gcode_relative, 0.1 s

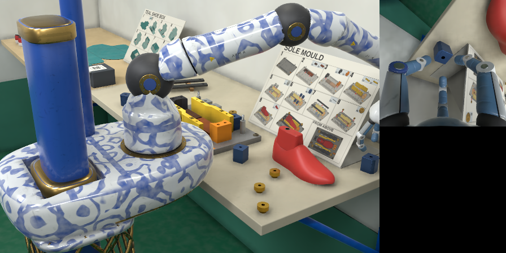R 649 -185 901, 7 25 -96, -23 95 23, 52, tips 0 -34 146, 30 17 146, -29 17 147. Base. Camera -402 -961 1487, 47 79 -40, 86 -51 -1

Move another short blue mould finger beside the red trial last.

G91 G1 X-2.0 Y1.6 Z-8.9 A-0.5 B-0.1 C-0.5 S52.2
